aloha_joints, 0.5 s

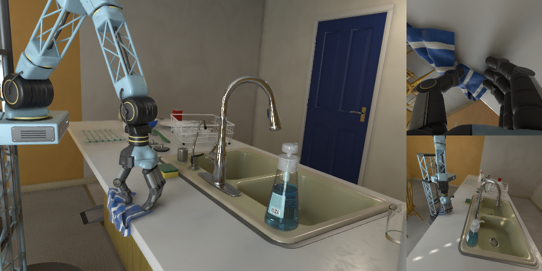R joints 46 36 -4 117 5 27 -25, 437 -438 938, 1 -1 -100, 87 -49 1, 44, tips 0 -34 176, 30 33 178, 0 33 178, -30 33 178. Torso joints 586. Camera 341 -1307 1332, 32 93 -21, 95 -31 5
[0.802, 0.626, -0.070, 2.043, 0.092, 0.466, -0.431, 0.29, 0.000, -0.034, 0.176, 0.030, 0.033, 0.178, 0.000, 0.033, 0.178, -0.030, 0.033, 0.178, 0.586]

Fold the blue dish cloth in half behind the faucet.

[0.860, 0.608, 0.021, 2.091, -0.022, 0.432, -0.674, 0.32, 0.000, -0.039, 0.177, 0.030, 0.032, 0.178, 0.000, 0.033, 0.178, -0.030, 0.033, 0.178, 0.585]
